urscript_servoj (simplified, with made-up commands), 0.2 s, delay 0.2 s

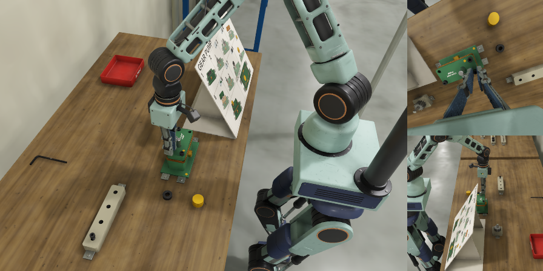R joints 32 36 56 114 -39 50 -128, 459 92 102, 0 0 -100, 12 99 0, 12. Torso joints 409. Base. Camera 254 703 822, 12 -68 -72, -98 -21 3
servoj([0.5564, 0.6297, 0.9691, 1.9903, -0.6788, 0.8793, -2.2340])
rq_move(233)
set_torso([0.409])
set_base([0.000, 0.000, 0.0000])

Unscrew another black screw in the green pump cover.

servoj([0.5559, 0.6290, 0.9714, 1.9857, -0.6759, 0.8844, -2.2356])
rq_move(206)
